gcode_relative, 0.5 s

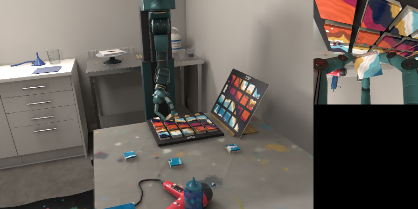R 431 -40 108, 62 27 -74, 5 93 37, 58, tips 0 -38 152, 32 19 152, -32 18 152. Base. Camera 1732 -322 705, -92 15 -37, 18 98 -6

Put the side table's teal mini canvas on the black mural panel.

G91 G1 X-85.8 Y7.3 Z-22.9 A-17.5 B24.7 C35.7 S42.9
M100 (index) 0.9 -0.6 0.0
